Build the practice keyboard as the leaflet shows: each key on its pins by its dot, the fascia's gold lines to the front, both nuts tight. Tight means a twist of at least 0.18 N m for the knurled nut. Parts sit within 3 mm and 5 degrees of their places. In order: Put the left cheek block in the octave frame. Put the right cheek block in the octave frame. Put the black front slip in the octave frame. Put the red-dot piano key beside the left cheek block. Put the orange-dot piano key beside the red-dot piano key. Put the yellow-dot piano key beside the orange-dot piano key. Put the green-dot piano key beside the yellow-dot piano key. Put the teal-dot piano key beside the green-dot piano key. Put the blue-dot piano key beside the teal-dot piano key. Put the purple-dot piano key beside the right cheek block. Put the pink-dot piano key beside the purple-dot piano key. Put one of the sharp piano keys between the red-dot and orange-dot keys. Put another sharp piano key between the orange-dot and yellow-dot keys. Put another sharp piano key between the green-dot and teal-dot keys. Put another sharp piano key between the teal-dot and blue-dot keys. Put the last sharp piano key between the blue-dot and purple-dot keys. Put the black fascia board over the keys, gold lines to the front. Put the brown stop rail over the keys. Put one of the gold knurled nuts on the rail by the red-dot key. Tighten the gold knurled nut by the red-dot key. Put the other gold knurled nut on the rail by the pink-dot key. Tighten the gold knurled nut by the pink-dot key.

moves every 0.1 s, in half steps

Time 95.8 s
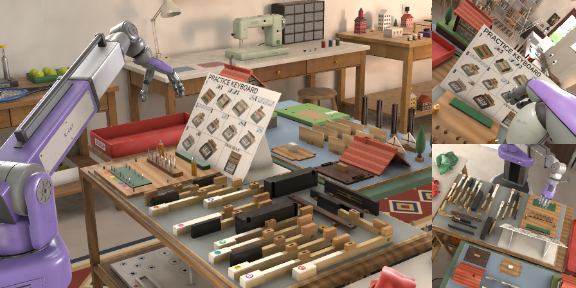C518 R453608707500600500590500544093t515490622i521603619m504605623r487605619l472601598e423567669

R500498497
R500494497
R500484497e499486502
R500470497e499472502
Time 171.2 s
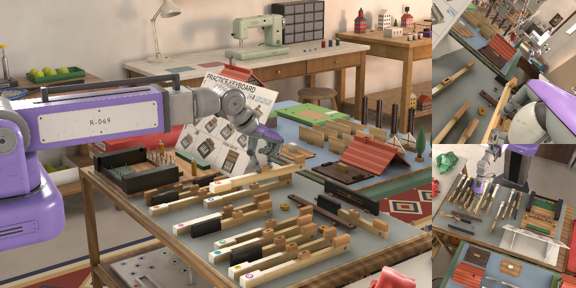C518 R526635615501600500585499553005t515529621i516565623m507533570r492529565l483531557e481585587

R417498600
R417498600
R418498599
R420498597503500500500
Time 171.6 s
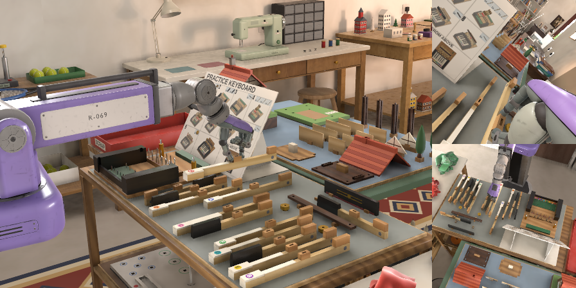C518 R507635640502600499585499553005t515529621i516565623m507533570r492529565l483531557e466585605

R417498600t502510498r499500498
R418498599
R418498599
R418498599
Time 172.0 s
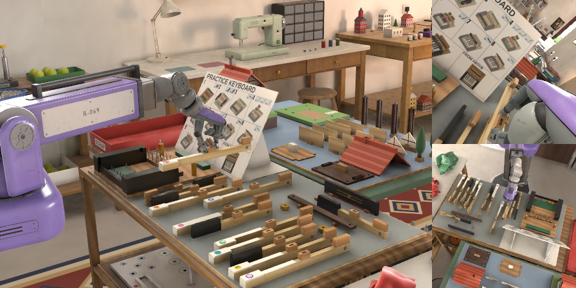C518 R491636659502600500585498552005t516529622i516565623m507533570r492529564l483531557e452586622

R418496599
R418496599501500498500
R418498599
R418498599
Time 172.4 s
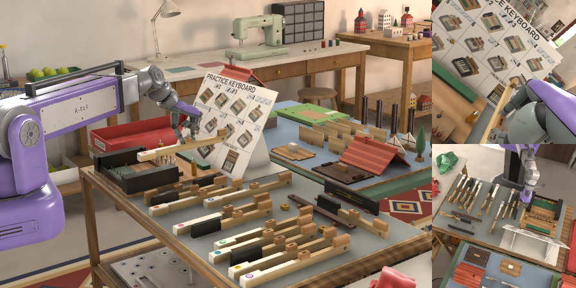C518 R471635684503600500585497552005t516529622i516565623m507533570r492529564l483531557e438586641

R418498599
R418498599
R420498597
R421498595
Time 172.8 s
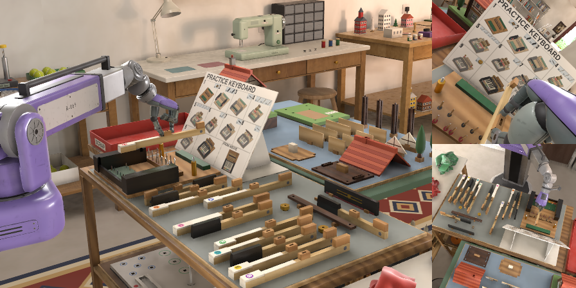C518 R454636705503600500585497552005t516529622i516565623m507533570r492529564l483531557e424586661

R423502592
R430510585
R441522571501498498500
R453534555
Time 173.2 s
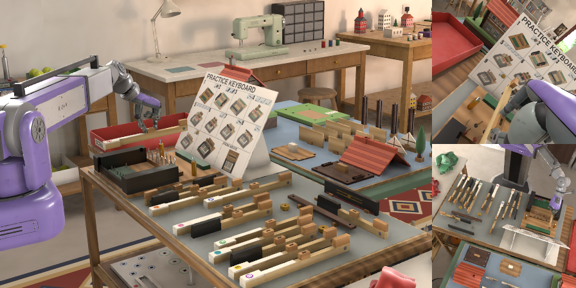C518 R439639723504600500585497553005t516529622i516565623m507533570r492529564l483531557e412588678

R472540532
R488540511
R497524500
hold
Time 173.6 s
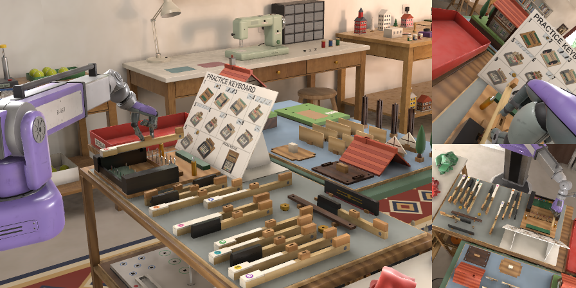C518 R437647726504600500585497553005t516529622i516565623m507533570r492529564l483531557e409595683

R501498498
hold
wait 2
R501496496
hold
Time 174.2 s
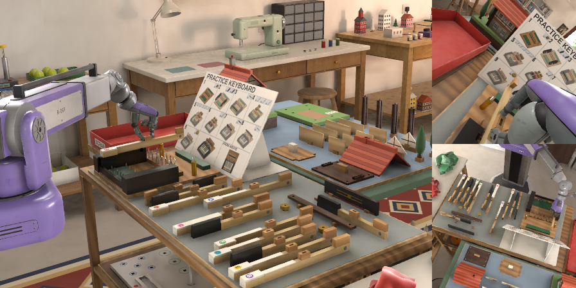C518 R437646726504600500585497553005t516529622i516565623m507533570r492529564l483531557e409595682

hold
hold
R501498498
hold
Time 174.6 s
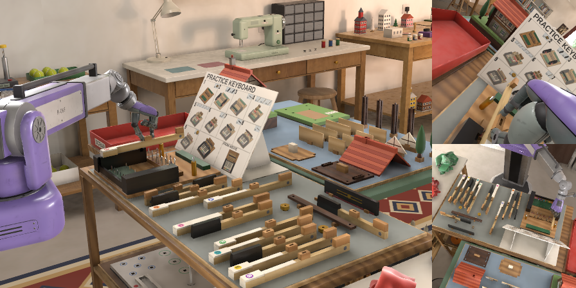C518 R437646725504600500585497553005t516529622i516565623m507533570r492529564l483531557e409595682

R503498497500498503500
R501500496500496503500
hold
R501498498500498500500
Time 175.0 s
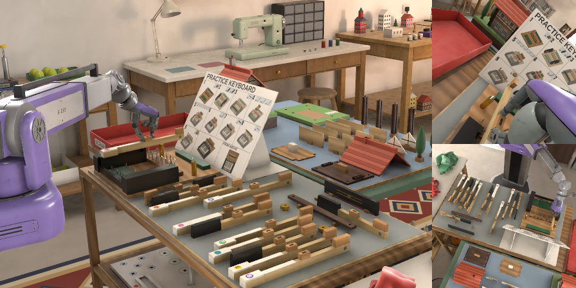C518 R437647725503600500584498554005t516529622i516565623m507533570r492529564l483531557e410595682

hold
hold
R500498497
hold
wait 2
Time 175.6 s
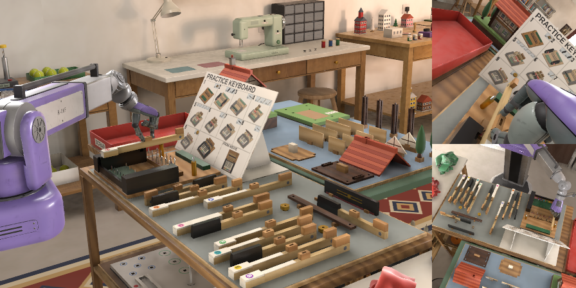C518 R437647725503600500584498555005t516529622i516565623m507533570r492529564l483531557e410595682

hold
R500498497498500499500
R500500497
R501504498
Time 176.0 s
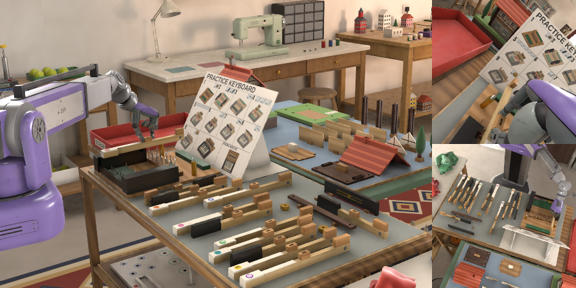C518 R437647725503600499584498555005t516529622i516565623m507533570r492529564l483531557e410595682

R501508498
R501508498
R500508497
R500508497t500509497
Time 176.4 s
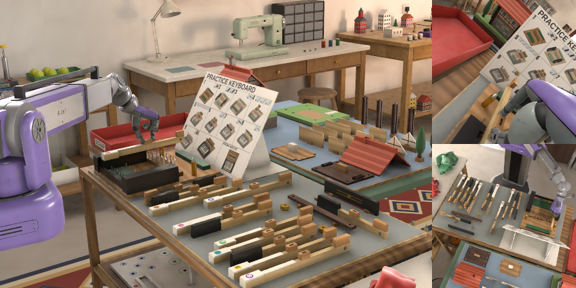C518 R437649725503600499584498555005t516529622i516565623m507533570r492529564l483531557e410597682

R498510499
R498510499
R500508497
R501508498
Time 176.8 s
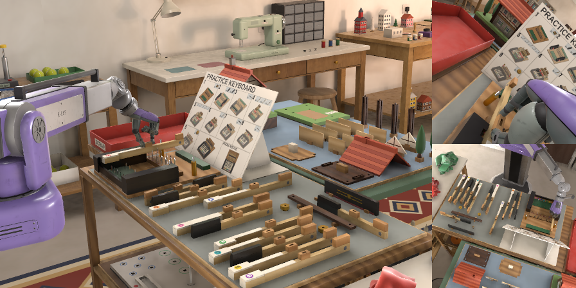C518 R437652725503600499584498555005t515529622i516565623m507533570r492529564l483531557e410599682

R501508498
R500508497500502500500
R500508497
R501508498
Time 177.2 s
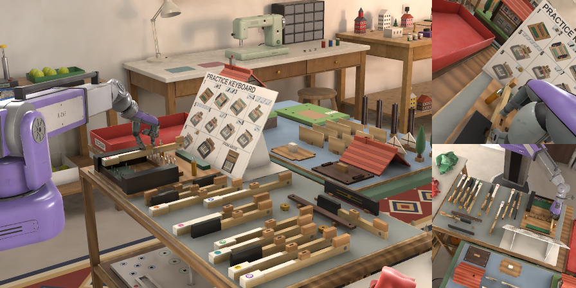C518 R437654725503600499584498554005t515529622i516565623m507533570r492529564l483531557e410601682

R501508498
R500508497
R500508497
R500508497
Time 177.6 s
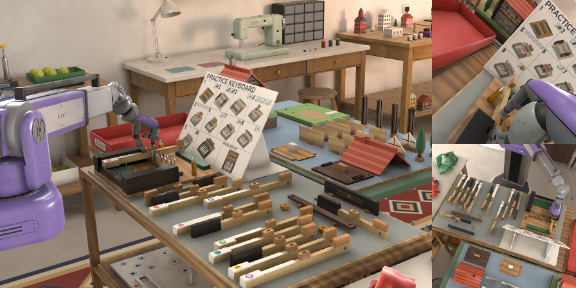C518 R437657725503600499584498554005t515529622i516565623m507533570r492529564l483531557e410603683

R500506497
hold
hold
R501492498
R501484498
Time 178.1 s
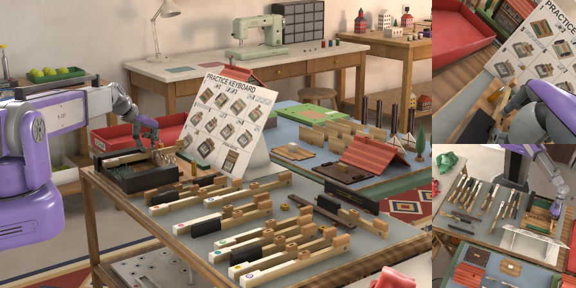C518 R437657725503600499584498554005t515529621i516565623m507533570r492529564l483531557e410603683

R501484498
hold
R500496497
hold
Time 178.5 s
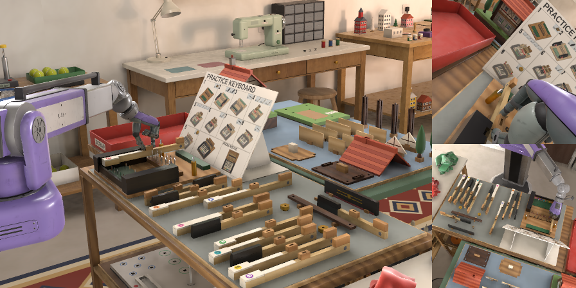C518 R437655725503600499584498554005t515529622i516565623m507533570r492529564l483531557e410602683

hold
hold
R498498499498502499500
R498498499500504497500
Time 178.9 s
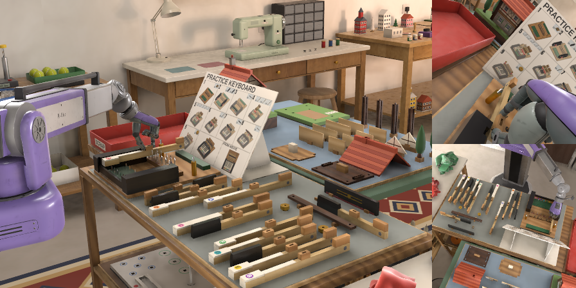C518 R437655725503600499584498554005t515529622i516565623m507533570r492529564l483531557e410602683

R500496500500504497500t502509498
R501496498498502496500
hold
R498502499
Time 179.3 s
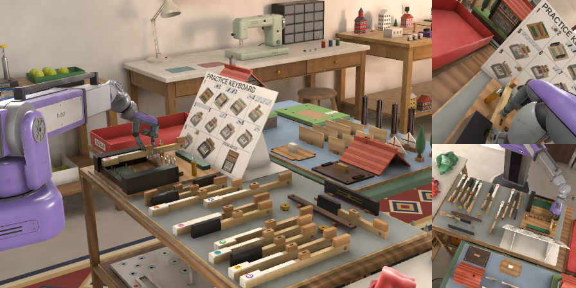C518 R437655725506600498585496552005t516529622i516565623m507533570r492529564l483531557e409602684

R498506499
R500506497
R500506497
R500506497
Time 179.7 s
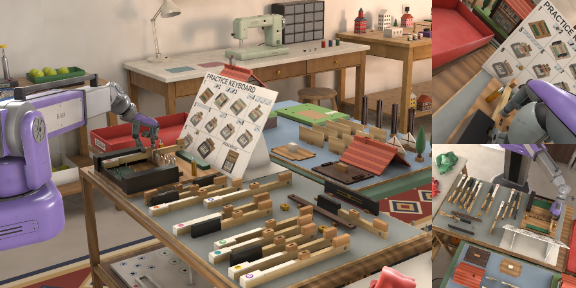C518 R437656725506600498585496552005t516529622i516565623m507533570r492529564l483531557e409604684

R501506498
R501502498
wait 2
Rt500505499i500495499r500500499
Rt500499500i500499500r500500499l499500500
Ri500501500r499500500l499500500
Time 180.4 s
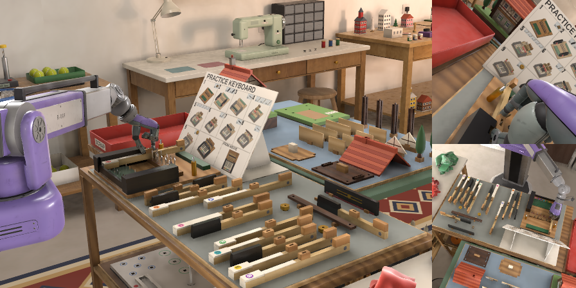C518 R437657725506600498585496552007t515528622i516566623m507533570r492529564l482531556e409604684

Rr499500500l501500500
Rt500499500i500501500r500500501l501500500
Ri500501500r501500500
Rt500495500i500506500m500500501l500500501
Rt500492500i500507500m500502505r500500503l500500505
Rt500492500m500501510r499502509l500500509
Rt500494500i499502500m500502512l500501510
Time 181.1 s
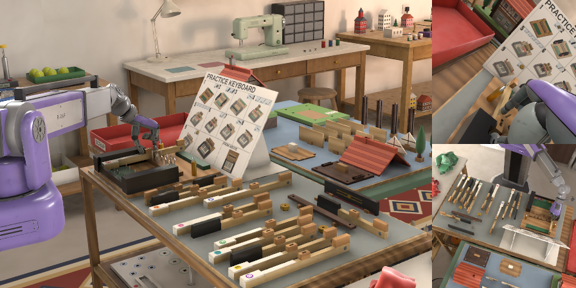C518 R437658725506600498585496552016t515522622i516572623m507534573r492529566l482531559e409605684

Rt500496500m500501507r500501506l500501505
Rm500502504r500501504l500501502
Rm500501503r500501503l500501502
Rm499501504r500501503l500501505
Rm499501504
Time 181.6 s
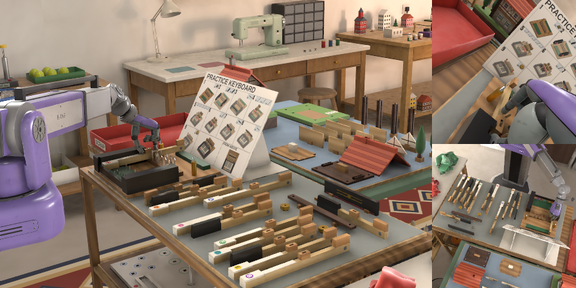C518 R437658725506600498585496552019t515521621i515573623m507536584r492531577l482532568e409605684

Rt499497501
R498490499
R498474499
R500454497t500500501
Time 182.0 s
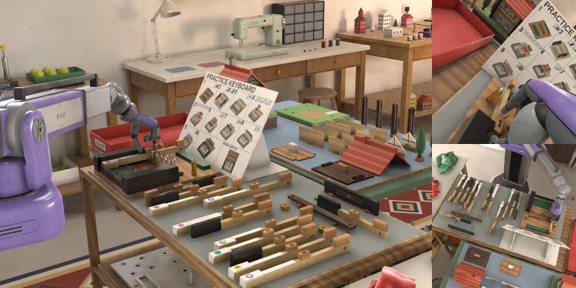C518 R437655725506600498585496552021t515518622i515573623m506536587r492531578l482532570e408603684

R501436496t500503500
R501434498
R501446498
R500464500
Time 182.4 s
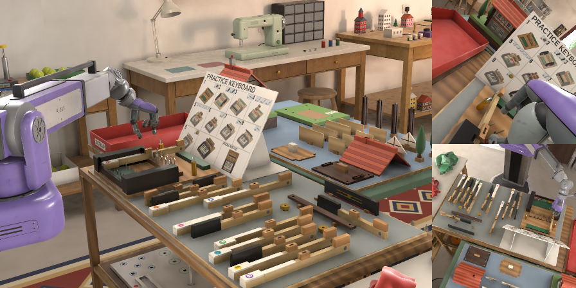C518 R437643725506600498585496552019t515521622i515573623m506536587r492531578l482532570e409592684

R500484497
hold
hold
hold
B497503500
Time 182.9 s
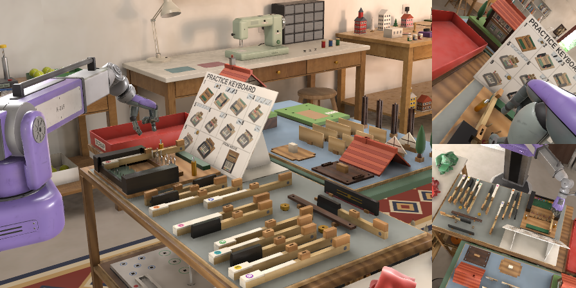C518 R437641725506600498585496552019t515521622i515573623m506536587r492531578l482532570e409590684

B490511500
B482520500
B477525500
B478523500
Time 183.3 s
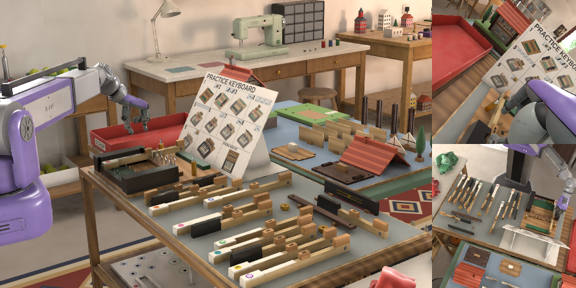C518 R428641729506600498585496552019t515521622i515573623m506536587r492531578l482532570e399591687

R503496497 B484516500
hold
hold
hold
